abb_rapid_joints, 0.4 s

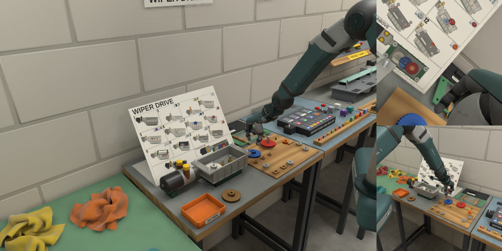R joints -57 47 98 -3 0, 387 529 928, 0 1 -100, 55 83 1, 19, tips 15 23 125, 15 71 125, 7 43 74. Torso joints 721. Base. Camera -648 315 1472, 82 40 -41, 43 -90 -4
MoveAbsJ [-56.9,47.4,98.3,-3.1,0.3], vmax, fine, tool0;
g_MoveTo 19.4;
Set_thumb [14.7,22.7,124.7];
Set_index [15.4,70.9,125.1];
Set_middle [6.5,43.3,74.0];
Set_torso [720.9];
Set_base [0.0,0.0,0.0];

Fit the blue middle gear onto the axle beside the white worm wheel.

MoveAbsJ [-56.8,50.2,97.6,-5.3,0.2], vmax, fine, tool0;
g_MoveTo 19.5;
Set_thumb [14.6,22.6,124.4];
Set_index [14.7,71.0,124.9];
Set_middle [6.5,43.5,73.7];
Set_base [0.2,0.0,0.0];
